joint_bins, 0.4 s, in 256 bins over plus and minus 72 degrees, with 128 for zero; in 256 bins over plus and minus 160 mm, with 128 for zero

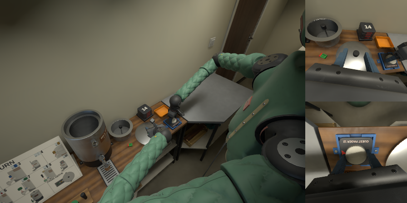R joints 51 61 -92 121 -127 71 -100, 514 -285 41, 0 0 -100, 21 98 0, 58. L joints 66 37 -108 125 -4 -55 -97, 603 -51 163, 64 -52 -57, -63 -78 0, 50. Torso joints 857. Camera 323 519 970, 31 -67 -67, -90 -43 0

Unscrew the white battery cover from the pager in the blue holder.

138 127 116 128 129 123 47 112 128 128 128 128 128 128 128 116 129
